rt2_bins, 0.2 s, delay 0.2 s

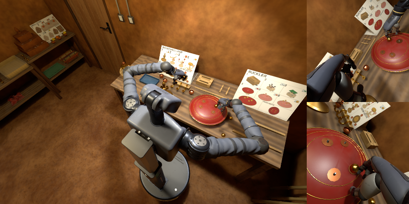R 587 -202 96, 0 0 -100, 68 74 0, 23, tips 15 19 124, 15 72 125, 6 43 74, -10 40 66, -22 39 60. L 491 130 312, 0 0 -100, -89 45 0, 29, tips 16 -17 107, 17 -77 108, 6 -44 74, -10 -40 66, -21 -39 60. Base. Camera -213 -275 1165, 41 44 -80, 60 -79 -12

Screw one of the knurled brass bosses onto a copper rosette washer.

0 122 132 128 128 128 128 198 128 128 128 128 130 128 128 128 128 128 128 128 128 128 128 128 128 128 128 128 128 178 128 128 128 128 128 128 128 128 128 128 128 128 128 128 128 128 128 128
